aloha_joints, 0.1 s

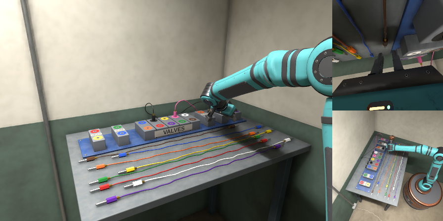R joints 11 10 104 -53 59 96, 742 -292 56, 11 -72 -68, 99 15 0, 24. Base. Camera 11 512 452, 82 -48 -32, -50 -86 0
[0.198, 0.175, 1.823, -0.924, 1.032, 1.680, 0.22, 0.000, 0.000, 0.000]

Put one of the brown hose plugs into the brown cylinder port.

[0.200, 0.178, 1.826, -0.927, 1.027, 1.684, 0.22, 0.000, 0.000, 0.000]
